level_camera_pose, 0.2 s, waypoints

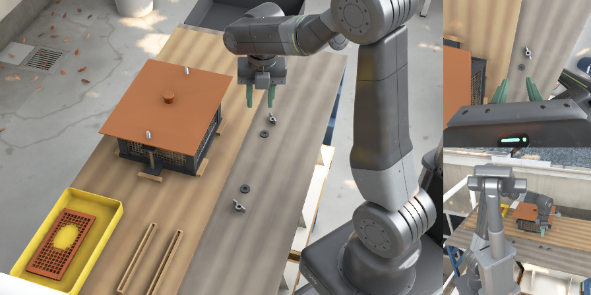R 86 928 1016, 0 100 0, 100 0 -1, 38. Camera 1894, -1 73 68, 100 1 0
R521732504500600500600500499038

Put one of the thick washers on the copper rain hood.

R525741504500600500598500480038
